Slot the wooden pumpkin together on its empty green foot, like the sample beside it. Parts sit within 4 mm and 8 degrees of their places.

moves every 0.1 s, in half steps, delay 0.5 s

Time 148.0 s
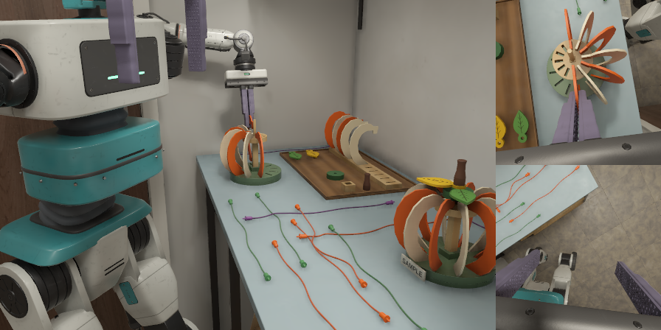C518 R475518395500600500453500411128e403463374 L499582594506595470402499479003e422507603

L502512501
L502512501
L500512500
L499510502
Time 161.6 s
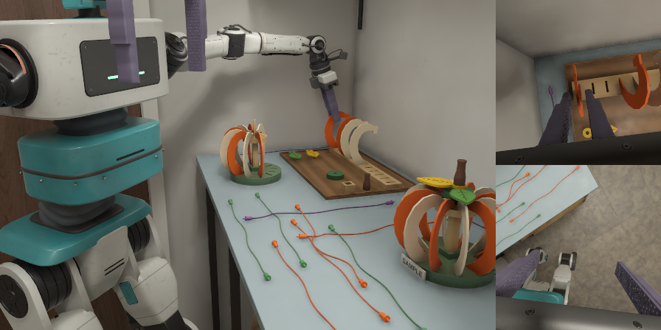C518 R475518395500600500453500411128e403463374 L574587638530595507522500402024e487518599

hold
hold
hold
hold
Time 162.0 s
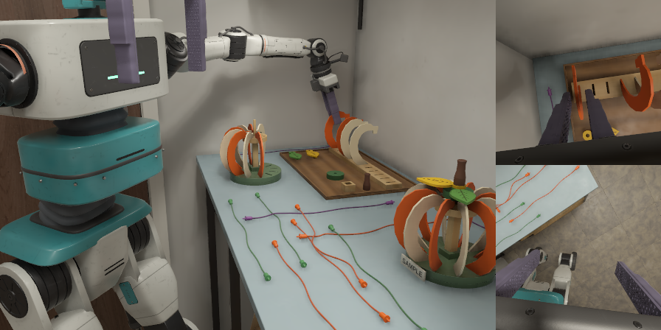C518 R474518395500600500453500411128e403463374 L574588638530595507522501402024e487519599

hold
hold
L499486502
L499472502
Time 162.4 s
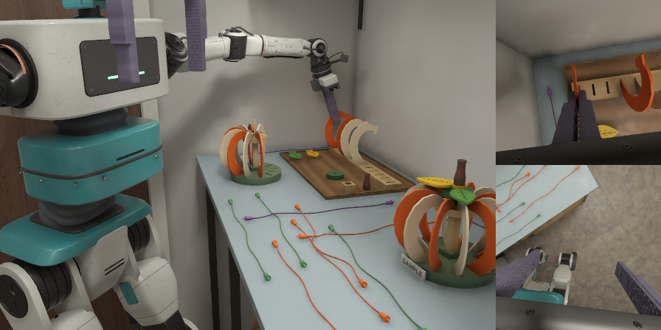C518 R475518395500600500453500411128e403463374 L574588637530595507522500402003e487519599

L498466499500504500500
L497466496501508503500
L487470489504520506500
L478474481506534510500
L461478470507550512500
L448482457508564515500e456464517
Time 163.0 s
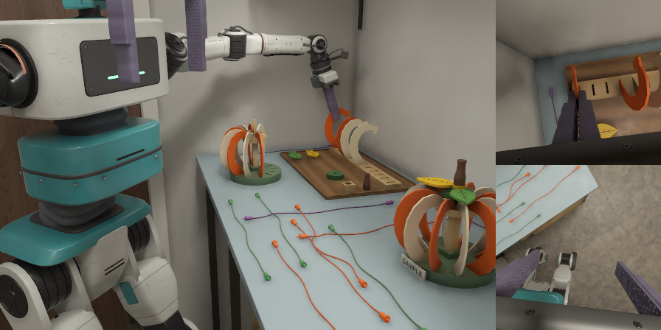C518 R475518395500600500453500411128e403463374 L574584638530595507522500402003e487518599

L435488446509578518500
L428494438506588521500
L423498438501592521500
L426500437498592517500
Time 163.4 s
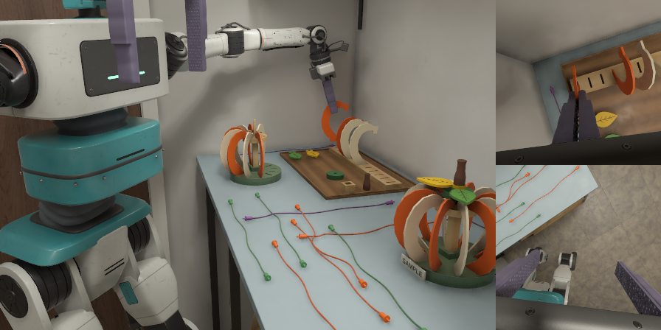C518 R475518395500600500453500411128e403463374 L571578635526596505502505400003e485516600

L426502437497592516500
L423504438493594514500
L425506439489594513500e466494506
L425506439486592511500e468500507
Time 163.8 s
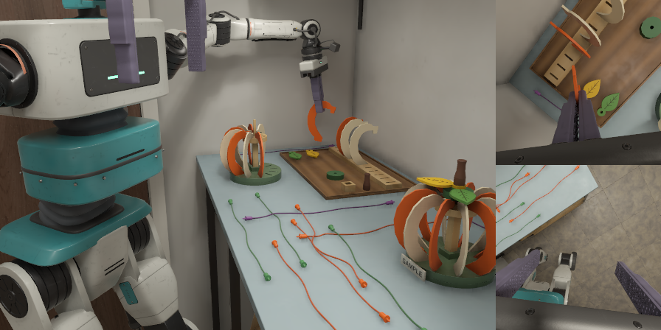C518 R474518395500600500453500411128e403463374 L556576623515599499444508417003e475507603

L426506437482592509500
L425504439481592506500
L431506442478586505500
L438506450479578503500
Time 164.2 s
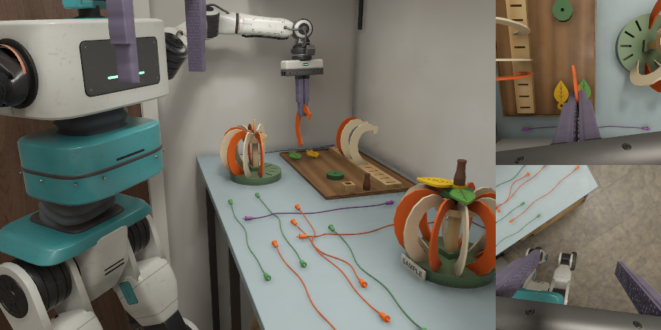C518 R475518395500600500453500411128e403463374 L540576610500600491404498473003e467502605

L457510466481560502500
L477512480486538502500
L491508491493518501500
hold
